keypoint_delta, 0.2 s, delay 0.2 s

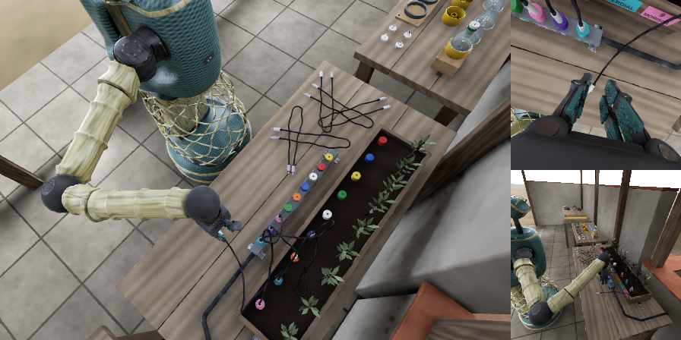R -152 948 222, 7 100 -5, -62 0 -79, 26. Camera 1100, -5 91 41, 100 5 0

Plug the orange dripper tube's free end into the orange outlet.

R474504524492501504477500519
